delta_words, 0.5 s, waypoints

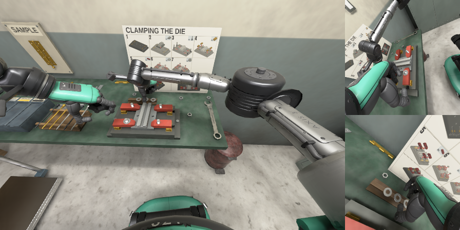R -128 394 452, -1 100 0, 3 0 100, 24, tips 17 19 106, 17 74 108, 6 43 74, -10 40 66, -21 39 60. L -230 294 233, 0 100 1, -88 0 -47, 23, tips 16 -20 106, 17 -73 108, 6 -44 75, -10 -40 66, -21 -39 60. Base. Camera 427, 1 76 65, 100 -1 0

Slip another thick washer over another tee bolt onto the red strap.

R left 3 down 22 away 1 tipaway 0 close 1t500500500i500500500m500500500r500500500l500500500 L right 0 open 1t500500500i499500500m500500499r500500500l500500500 B500500500
